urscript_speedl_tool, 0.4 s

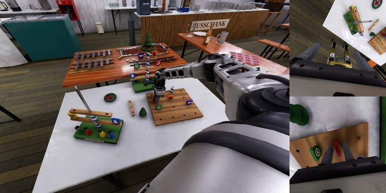R 79 553 521, -8 100 -2, -20 0 98, 32. L -306 95 119, 0 100 0, 79 0 61, 110. Base. Head -38 45. Camera 596, 0 71 71, 100 0 0

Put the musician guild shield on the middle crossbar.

speedl(in_tool([0.000, 0.000, -0.002, -0.02, 0.00, 0.00]), a=5) # right
rq_move(255) # right
speedl(in_tool([0.000, 0.000, 0.000, 0.00, 0.00, 0.00]), a=5) # left
rq_move(0) # left
set_base([0.000, 0.000, 0.000])
set_head([0.00, 0.00])
